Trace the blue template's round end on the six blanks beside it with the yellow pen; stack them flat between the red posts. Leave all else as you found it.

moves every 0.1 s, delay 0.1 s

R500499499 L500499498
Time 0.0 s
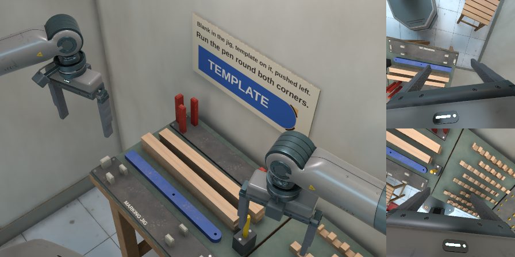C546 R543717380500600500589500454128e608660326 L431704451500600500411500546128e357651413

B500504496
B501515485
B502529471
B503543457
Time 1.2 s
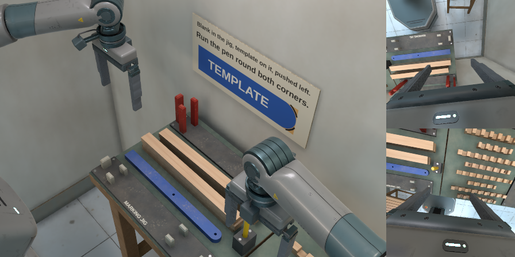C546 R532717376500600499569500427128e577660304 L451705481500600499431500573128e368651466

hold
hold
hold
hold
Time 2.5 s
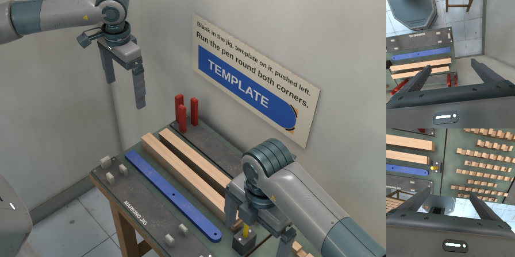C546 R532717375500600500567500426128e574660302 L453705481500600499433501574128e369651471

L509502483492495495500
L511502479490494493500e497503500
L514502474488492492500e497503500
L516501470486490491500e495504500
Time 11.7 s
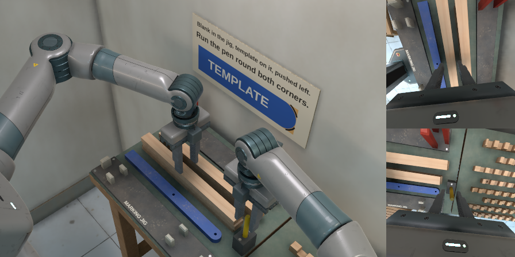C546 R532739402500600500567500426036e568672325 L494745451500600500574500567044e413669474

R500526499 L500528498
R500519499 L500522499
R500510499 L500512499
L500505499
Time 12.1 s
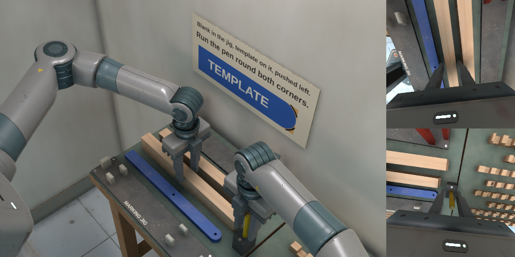C546 R532748402500600500567500426036e569677325 L495754451500600500574500567044e414674474

hold
R499499499500500500464 L500499499500500500460
L500499499500500500460
L500499499500500500460
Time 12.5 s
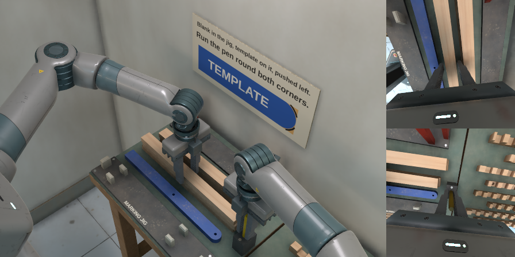C546 R532749401500600500567500426012e569678325 L495755451500600500574500567033e414675474

L499499499501500500490
L499499499501500500490
L499499499500500500490
hold
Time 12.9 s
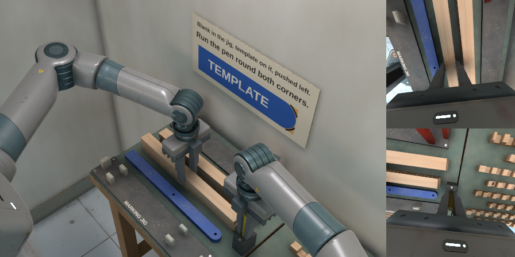C546 R532749401500600500567500426012e568678325 L495755451500600500574500567033e414675474

hold
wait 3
R499494499 L500494499
R499487499 L499489499
R499478499 L497482496
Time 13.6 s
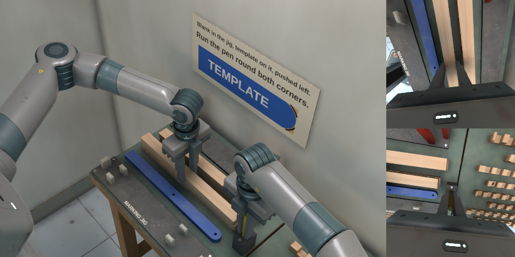C546 R532748401500600500567500426012e568678325 L495755451500600500574500567033e414675474

R499469499 L491479492
R500458499 L480483482
R498451496 L467491472e484495503
R486462484 L457498464e479498504
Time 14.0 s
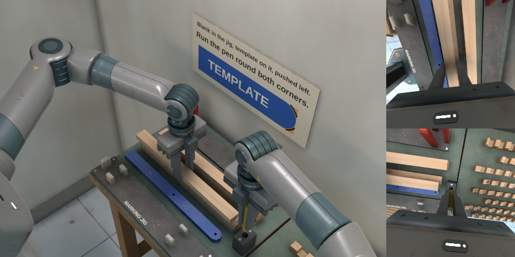C546 R532737402500600500567500426012e568673325 L491749448500600500574500567033e411672474

R473480469 L453501460e478500504
R464500459 L454503460e481501503
R463510457 L458504463e485503502
R470512464 L468504472e492502500
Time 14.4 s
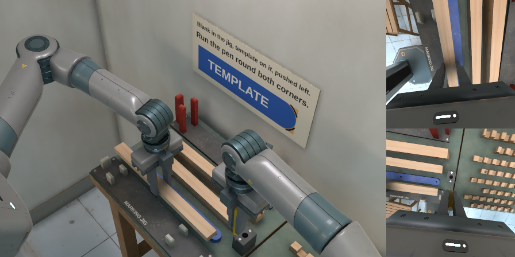C546 R523731392501600501567500426012e570667321 L476750434500600501574499567033e403671476

R478510474 L478504480
R487505486 L488502489
hold
hold
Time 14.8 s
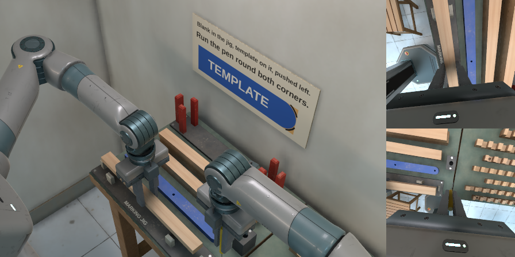C546 R517734383500600500567500426012e571669318 L469751428500600500574500567033e400672476

hold
hold
L500505499
L500512500
L499518500
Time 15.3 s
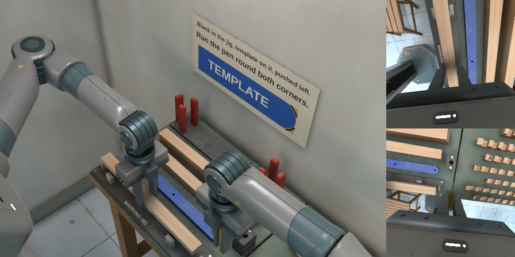C546 R516734383500600500567500426012e571669318 L469752428500600500574500567033e400672476

R500500499 L499521500501501500500
L499520499
L500518499
L499511499500500500500
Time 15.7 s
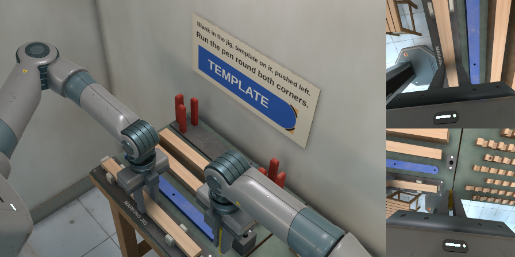C546 R516734383500600500567500426012e571669318 L468760428500600500574500567033e401676476

L498505500
hold
hold
hold
hold
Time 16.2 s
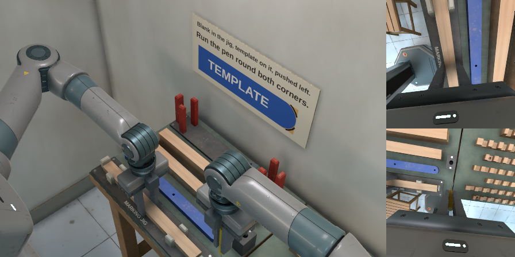C546 R516734383500600500567500426012e571669318 L468762428500600500574500567033e401678476

L498499500500500500511
hold
L499499500
hold
L500496499
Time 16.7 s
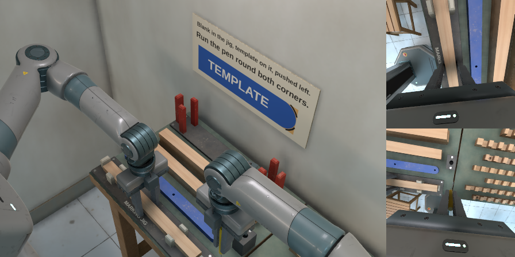C546 R516734383500600500567500426012e571669318 L468762428500600500574500567044e400678476

L500490499
L500480499
L501469500
L510468507
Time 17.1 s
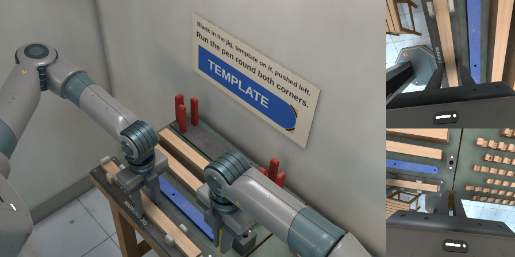C546 R516734383500600500567500426012e571669318 L468759428500600500574500567044e400677476

L523475518
L532488526e516491497
R500499499 L534496528
L529501524
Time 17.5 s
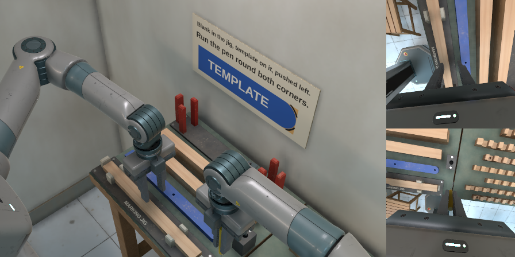C546 R516734383500600500567500426012e571669318 L474750433500600500574500567044e402672476

L521502517
L512501510
hold
L502499501
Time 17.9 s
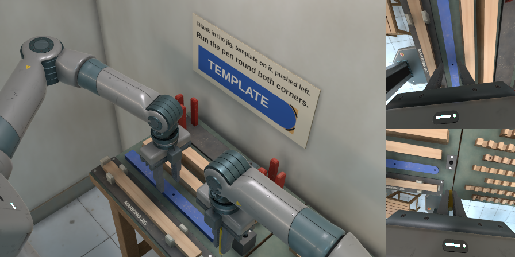C546 R516734383500600500567500426012e571669318 L482751441499600500574501567044e406672475

hold
hold
hold
L500506499
L500514499
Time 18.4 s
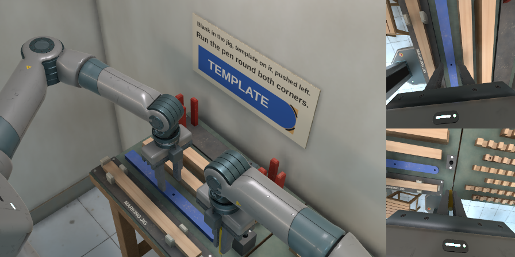C546 R516734383500600500567500426012e571669318 L483751441500600500574500567044e406672475

L499524499
L499530499501499500500
L499529499
L500522499
